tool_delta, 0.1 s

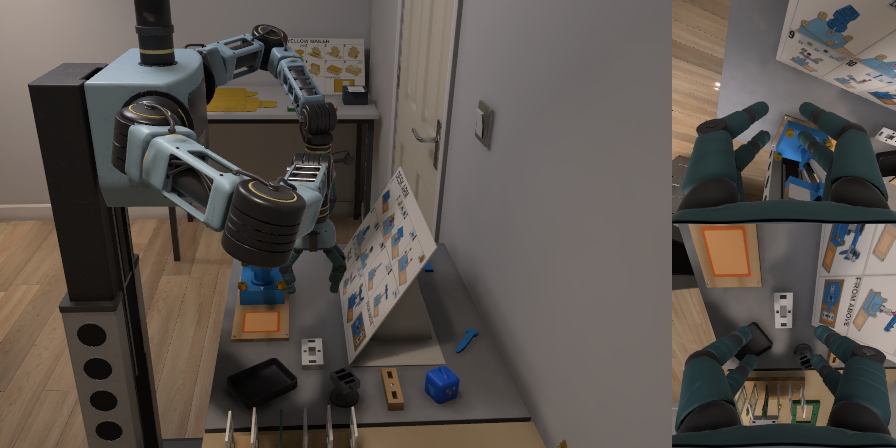R -33 596 998, 0 100 0, 100 0 6, 63, tips 19 -39 131, 19 40 131, -19 39 131, -19 -40 131. L -32 597 1343, 0 100 0, 42 0 -91, 31, tips 18 24 131, 19 -24 131, -19 -24 131, -19 24 131. Base. Camera 1572, 1 43 90, 100 -2 0

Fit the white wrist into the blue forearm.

R500499526500500500501t500499500i500500500m500500500r500500500 L499500500500500500499t500499500i500500500m500500500r500499500 B500500500
